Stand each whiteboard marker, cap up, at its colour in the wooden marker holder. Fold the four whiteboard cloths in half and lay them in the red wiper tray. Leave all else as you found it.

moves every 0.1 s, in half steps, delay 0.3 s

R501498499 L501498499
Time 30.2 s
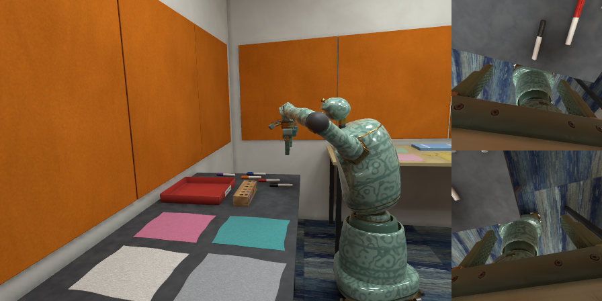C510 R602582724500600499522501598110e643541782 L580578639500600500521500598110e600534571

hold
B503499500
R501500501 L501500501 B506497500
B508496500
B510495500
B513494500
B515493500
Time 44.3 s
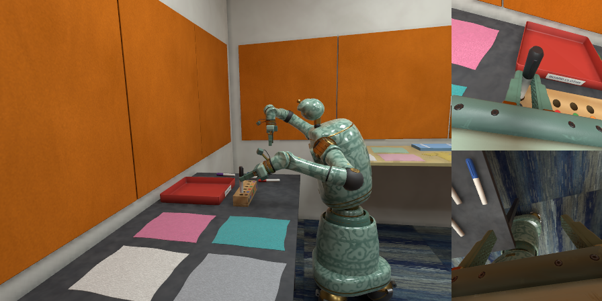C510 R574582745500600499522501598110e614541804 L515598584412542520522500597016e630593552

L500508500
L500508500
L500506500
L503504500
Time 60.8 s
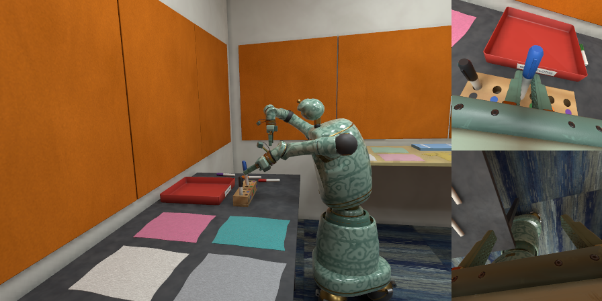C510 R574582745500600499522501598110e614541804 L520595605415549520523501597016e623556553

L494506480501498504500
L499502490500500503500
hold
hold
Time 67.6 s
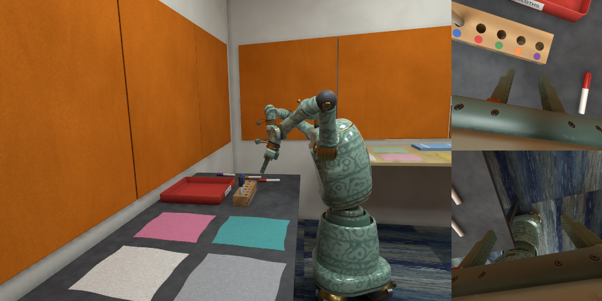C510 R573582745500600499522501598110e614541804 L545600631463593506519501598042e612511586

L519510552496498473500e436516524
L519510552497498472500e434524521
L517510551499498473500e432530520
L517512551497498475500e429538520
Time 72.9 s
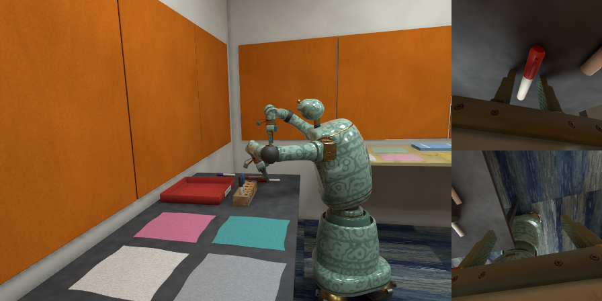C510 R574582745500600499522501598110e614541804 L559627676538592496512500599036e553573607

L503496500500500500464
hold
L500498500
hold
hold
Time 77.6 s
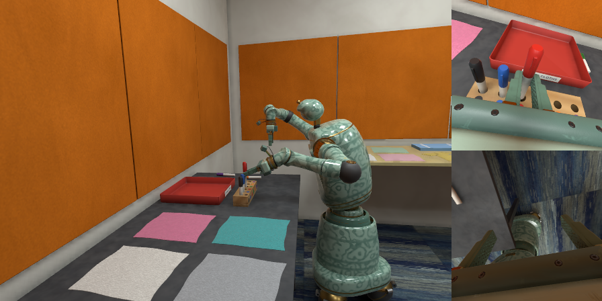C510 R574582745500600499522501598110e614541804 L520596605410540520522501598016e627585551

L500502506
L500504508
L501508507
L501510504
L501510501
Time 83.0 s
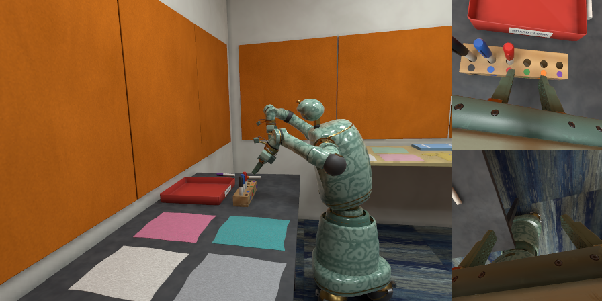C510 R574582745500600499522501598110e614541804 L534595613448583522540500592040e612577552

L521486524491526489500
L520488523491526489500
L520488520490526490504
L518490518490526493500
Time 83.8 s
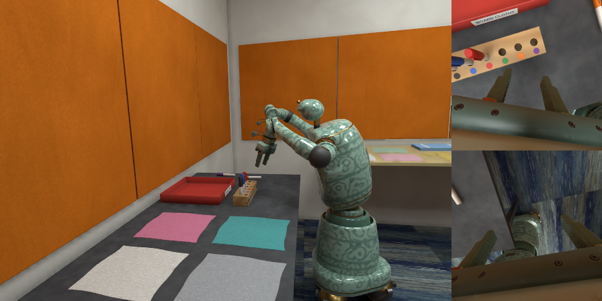C510 R574582745500600499522501598110e614541804 L543590623474594524572502570049e598569556

L517492514490526496500
L517492514490528496500e475490514
L517494514490528496500
L516496513490528496500
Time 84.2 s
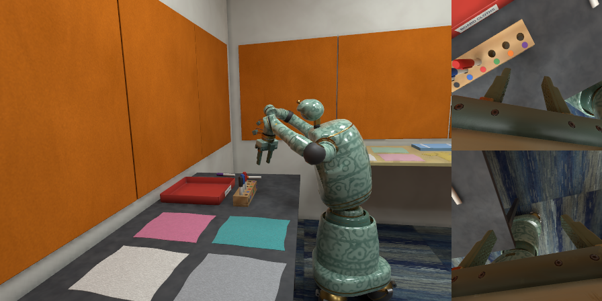C510 R574582745500600499522501598110e614541804 L546588627483596521585503553053e593566559

L516494513492526497503
L516496513492526497500
L516496513490528499500
L514496511492528497500
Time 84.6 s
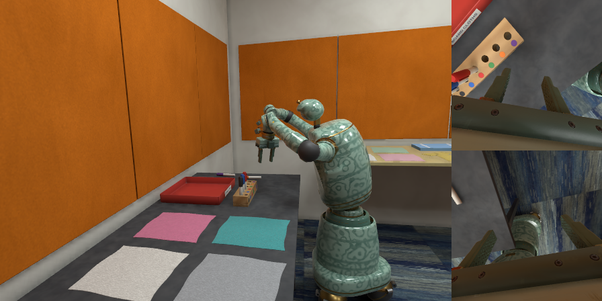C510 R574582745500600499522501598110e614541804 L550587630491598517594503533054e588563562

L514496511492528497500
L514498511492528497500e493474513
L514498511490528499503e503458511
L516496510490526499500e506452514
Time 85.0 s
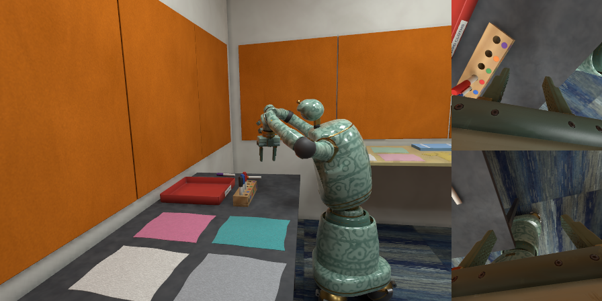C510 R574582745500600499522501598110e614541804 L553586632496599511599503512056e585560565

L514498511492526497500e507454513
L511498508494524497500e509460511
L508498506496518499500e507470510
L506498503497512500500e504482507
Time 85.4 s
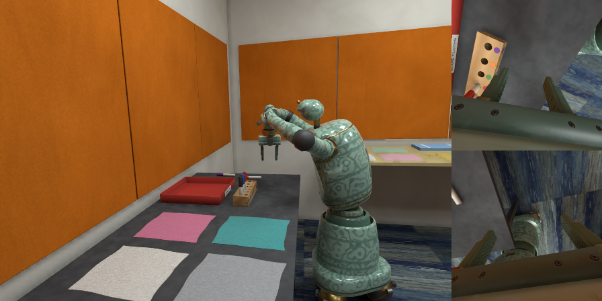C510 R574582745500600499522501598110e614541804 L556586635499600504600501491059e584552568

L504498501497506500500
hold
hold
hold
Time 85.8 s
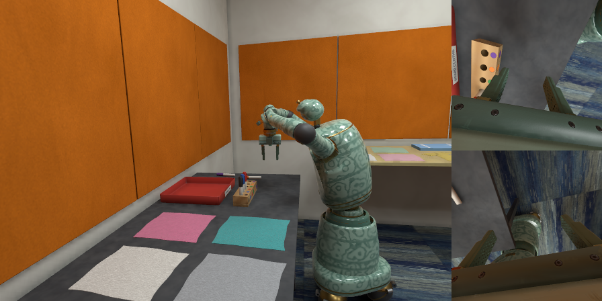C510 R574582745500600499522501598110e614541804 L557586636500600501598500478059e586545570

R503494500 L501496501e508486500
R503484500e504488499 L504484501501500501500e523458503
R504470499e507474496 L506470500e534432506
R506458497500500503500e513460493 L504458499e538416510
R504450499e516452490 L504450499e540410514
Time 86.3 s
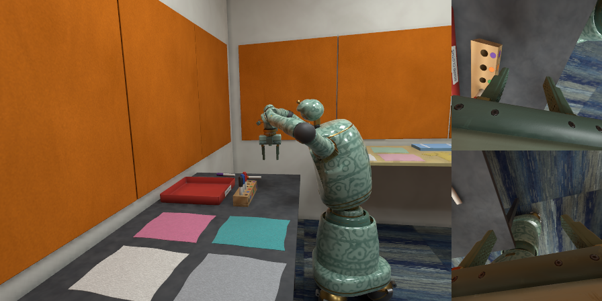C510 R574582745500600499522501598110e614541804 L557586636501600500598499478059e586544570

R503446500e514450489 L503444500e537414517
R501448501e514452489 L500448500e531422517
R501460501e511458491 L500460500501500501500e521438513
R500460500e510458490 L500460500e520440511
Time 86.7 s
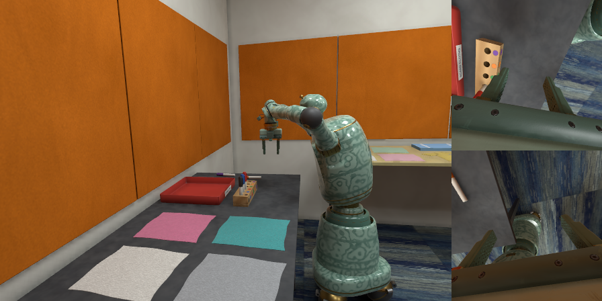C510 R574575745499600499522501598110e617533803 L558578636500600500598500478059e595526573

R501458499e510456490 L500458500e518440513
R501460499e511456491 L503460500e516442513
R500462500e510456490 L500460500e514442514
R499460501e510456490 L499458499e514442514
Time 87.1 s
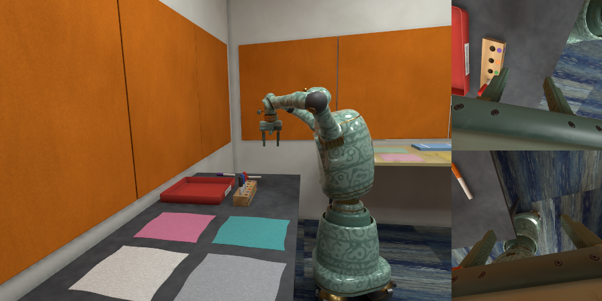C510 R574563745499600499522501598110e620523800 L558566636500600501598500478059e600511576

R499458501e510456490 L500458500e513442516
R500462500501500499500e508456489 L499460501e511444517
R500470500e507462490 L499468501e507450516
R499482501e504474496 L499484499499500499500e503462511
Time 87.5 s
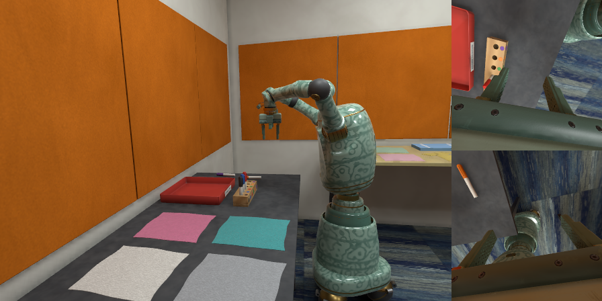C510 R574554745499600499522501598110e622513798 L558557636500600501598500478059e604497579

R499494501e501488499 L499496499e500480508
hold
hold
hold
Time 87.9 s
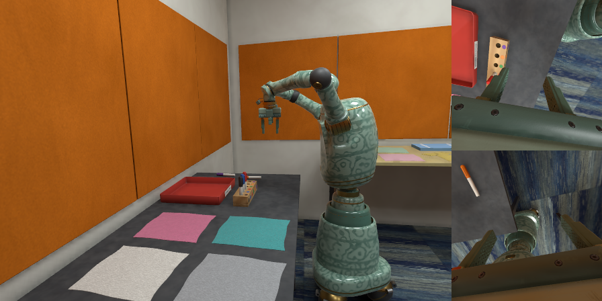C510 R574547745500600500522500598110e624505797 L557551636500600500598500478059e605486582

R501496499 L503496500
hold
R501500499497500500500
R501502496496504499500
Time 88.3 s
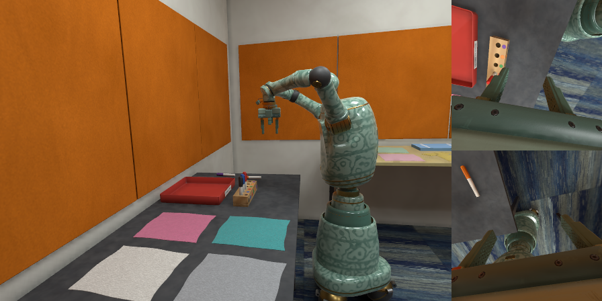C510 R574548745500600500522500598110e624505797 L557551636501600500598499478059e605486583

R501504490493508499500
R500506486489510497500e499508504
R501508482484512496500e500510506
R500510477480518494500e499514507
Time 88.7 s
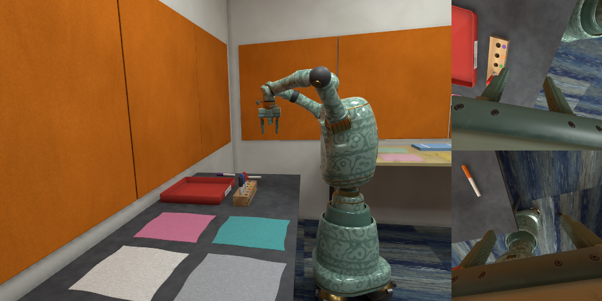C510 R574548745501600498523502597110e624505797 L557551636501600500598499478059e605486583

R500510472476522493500e499518510
R500508469473526490500e497524511
R500510463470530487500e497532514
R497506460467534485500e497534514
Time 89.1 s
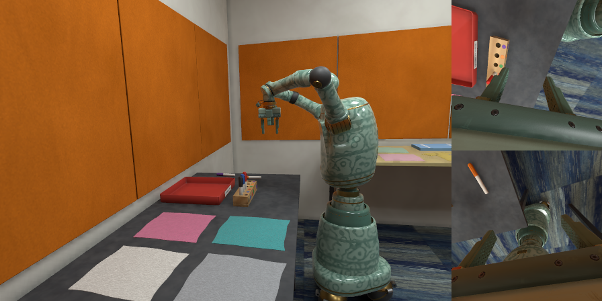C510 R573550741503599487533512594110e623508798 L557551636501600500598499478059e605486583

R497500458463540480500e499530513
R496496456459544476500e501534516
R491490455456548470500e504540518
R486484458455552463500e504546518
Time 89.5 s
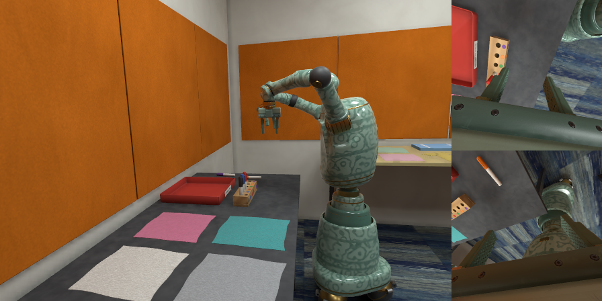C510 R573552734506594467552525582110e622514800 L557551636501600500598500478059e605486583

R479478462450554456500e506544517
R473470470449558449500
R467464479446560441500
R456460490442562434500
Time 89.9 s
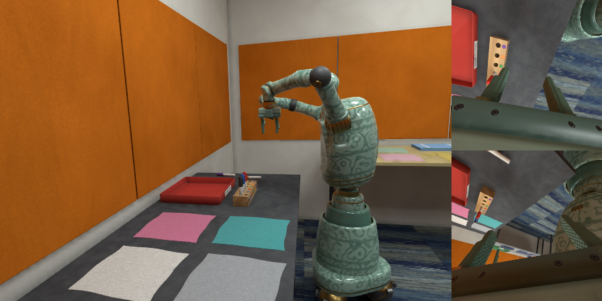C510 R571550723508574434585530543110e623522804 L557551636501600500598500478059e605486583

R443460506439562425500
R435462523436560420500
R428466541431560414500
R421478562426558407500
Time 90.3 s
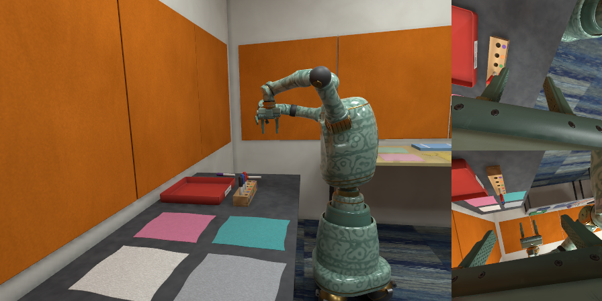C510 R563542719497540408600493494110e625532807 L557551636501600500598500478059e605486583

R415494582423554404500
R413510602418554401500
R417532620412554401500e537548514
R425554635408554403500e537548511
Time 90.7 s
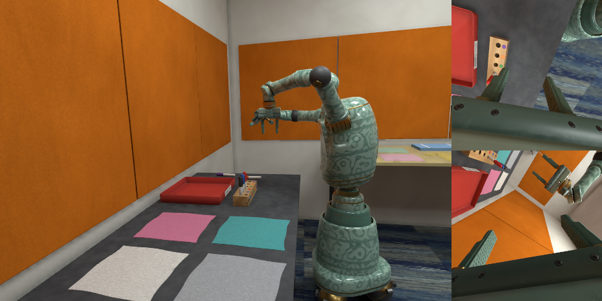C510 R547536727468502405563426477110e629542811 L557551636501600500598500478059e605486583

R434578649401556404500
R447602661397560405500
R462624666398566410500
R481636661404570415500
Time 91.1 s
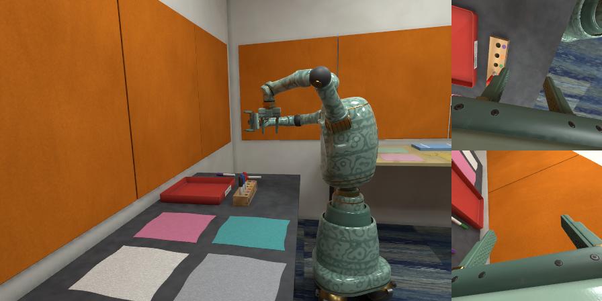C510 R528543753428487431491404527110e636551814 L557551636501600500598500478059e605486583

R502634643418570424500
R519626620436566428500
R531610593452558432500
R540590568465550436500
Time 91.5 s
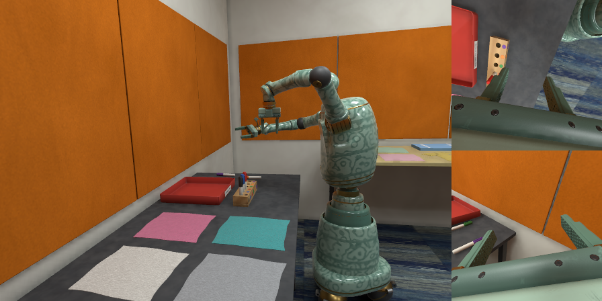C510 R519569789403512477474471592110e643557815 L557551636501600500598500478059e605486583

R548572545473540439500
R557556528477530441500e475472497
R564542515479524439500e473468496
R568530506479522442500e477472494
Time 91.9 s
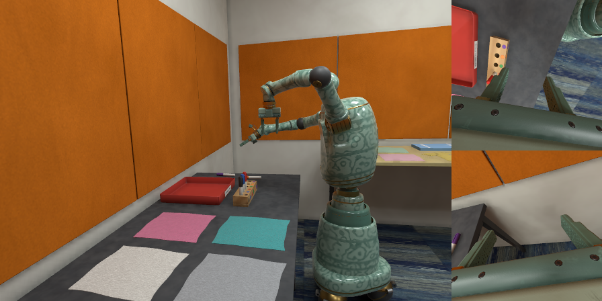C510 R525594810417556504515515598110e642556815 L557551636500600500598500478059e605486583

R574520497480518446500e482474496
R576512494480516449500
R575502490480514452500
R572494487482512453500
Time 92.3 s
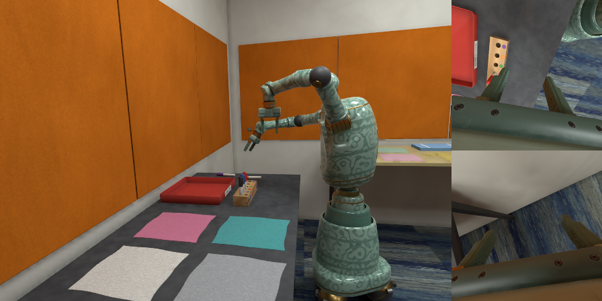C510 R538604814451587505542519589110e638551814 L557551636501600500598500478059e605486583

R569486487483508458500
R562482489486506463500
R557478491486504466500
R547474493487500470500
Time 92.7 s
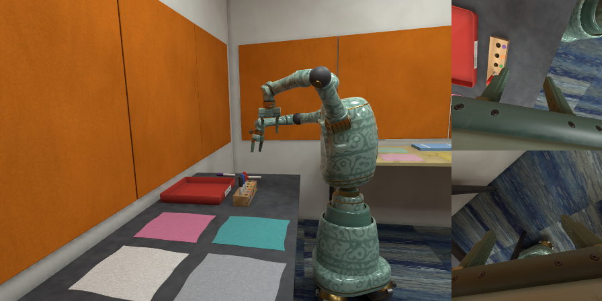C510 R555606812486599494558513581110e635547814 L557551636501600500598500478059e605486583

R542476494491498475500
R537476497493500479500
R531476497493500482500
R527480499493498484500
